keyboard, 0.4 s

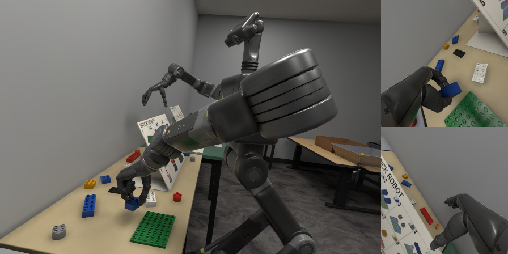R -187 70 1061, 1 100 0, -95 0 -31, 96, tips 15 -12 123, 21 106 124, 4 106 125, -13 107 122, -28 104 102. L -134 319 525, 0 100 -1, 92 -1 -40, 25, tips 16 -27 124, 24 -67 125, 7 -67 125, -10 -40 58, -22 -40 53. Base. Camera 390, 2 16 99, 100 -10 0

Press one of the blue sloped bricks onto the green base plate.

L> d26 w2 e23 x15 ring 0 -1 -1 little 0 -1 -2
